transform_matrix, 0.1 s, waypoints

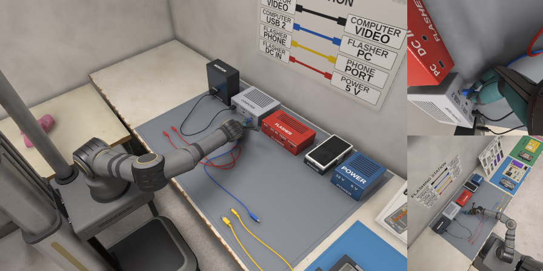R 623 -100 37, 86 51 -7, -14 9 -99, 0, tips 12 30 104, 14 47 106, 6 38 53. Base. Camera 73 -718 796, 35 62 -70, 81 -57 -11
matrix: 0.497 -0.135 0.857 0.623 -0.856 0.089 0.510 -0.100 -0.145 -0.987 -0.071 0.037; gripper: 0.000; thumb: 0.012 0.030 0.104; index: 0.014 0.047 0.106; middle: 0.006 0.038 0.053
base: 0.000 0.000 0.000

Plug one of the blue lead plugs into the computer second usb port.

matrix: 0.491 -0.148 0.859 0.628 -0.855 0.107 0.507 -0.097 -0.167 -0.983 -0.074 0.035; thumb: 0.014 0.040 0.101; index: 0.016 0.037 0.102
